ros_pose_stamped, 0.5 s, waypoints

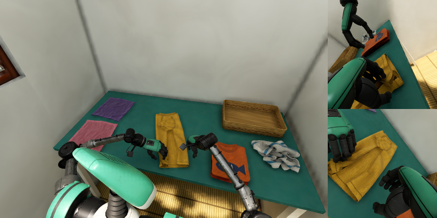R 546 -205 914, -2 0 -100, 86 51 -2, 40, tips 15 20 124, 21 74 125, 4 74 125, -13 75 122, -27 77 110. L 507 -28 845, 6 -25 -97, -19 95 -26, 34, tips 15 -23 124, 21 -71 126, 4 -72 125, -13 -72 121, -28 -74 109. Base. Camera -12 -249 1651, 74 26 -62, 30 -95 -4
right_pose: {position: {x: 0.5456, y: -0.2050, z: 0.9145}, orientation: {x: -0.497, y: -0.868, z: 0.006, w: 0.006}}
right_gripper: {position: 0.0396}
right_thumb: {thumb_x: 0.0150, thumb_y: 0.0197, thumb_z: 0.1242}
right_index: {index_x: 0.0211, index_y: 0.0742, index_z: 0.1251}
right_middle: {middle_x: 0.0037, middle_y: 0.0744, middle_z: 0.1250}
right_ring: {ring_x: -0.0128, ring_y: 0.0747, ring_z: 0.1220}
right_little: {little_x: -0.0271, little_y: 0.0771, little_z: 0.1096}
left_pose: {position: {x: 0.5073, y: -0.0285, z: 0.8453}, orientation: {x: -0.101, y: 0.986, z: -0.130, w: 0.017}}
left_gripper: {position: 0.0336}
left_thumb: {thumb_x: 0.0154, thumb_y: -0.0228, thumb_z: 0.1240}
left_index: {index_x: 0.0209, index_y: -0.0712, index_z: 0.1256}
left_middle: {middle_x: 0.0042, middle_y: -0.0716, middle_z: 0.1248}
left_ring: {ring_x: -0.0127, ring_y: -0.0716, ring_z: 0.1214}
left_little: {little_x: -0.0280, little_y: -0.0744, little_z: 0.1094}
base: {forward: 0.0000, left: 0.0000, turn_left: 0.000}

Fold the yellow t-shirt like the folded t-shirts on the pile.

right_pose: {position: {x: 0.5460, y: -0.2051, z: 0.9143}, orientation: {x: -0.497, y: -0.868, z: 0.006, w: 0.006}}
right_gripper: {position: 0.0395}
right_thumb: {thumb_x: 0.0151, thumb_y: 0.0196, thumb_z: 0.1242}
right_middle: {middle_x: 0.0037, middle_y: 0.0739, middle_z: 0.1249}
right_ring: {ring_x: -0.0127, ring_y: 0.0748, ring_z: 0.1220}
right_little: {little_x: -0.0271, little_y: 0.0773, little_z: 0.1096}
left_pose: {position: {x: 0.5103, y: -0.0451, z: 0.8337}, orientation: {x: -0.105, y: 0.979, z: -0.174, w: 0.022}}
left_gripper: {position: 0.0338}
left_thumb: {thumb_x: 0.0155, thumb_y: -0.0226, thumb_z: 0.1240}
left_index: {index_x: 0.0209, index_y: -0.0711, index_z: 0.1249}
left_middle: {middle_x: 0.0042, middle_y: -0.0718, middle_z: 0.1248}
left_ring: {ring_x: -0.0128, ring_y: -0.0716, ring_z: 0.1214}
left_little: {little_x: -0.0279, little_y: -0.0743, little_z: 0.1094}
base: {forward: -0.0001, left: 0.0000, turn_left: 0.000}
